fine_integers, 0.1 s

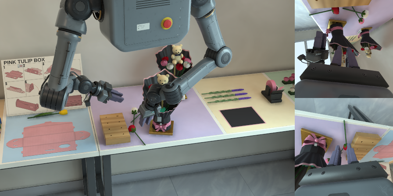R 128 -66 107, 37 10 -92, -17 98 4, 22. L 226 19 211, 3 -85 -53, 93 -18 33, 18. Base. Camera -1434 636 1227, 79 -36 -50, -41 -91 1
12821,-6571,10694,-2263,27471,996,2194,22596,1913,21116,18194,12490,-6521,1757,0,0,0

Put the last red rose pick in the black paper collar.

15138,-5024,7801,-1396,27616,331,2194,22602,1879,21142,18184,12490,-6516,1757,5,12,0
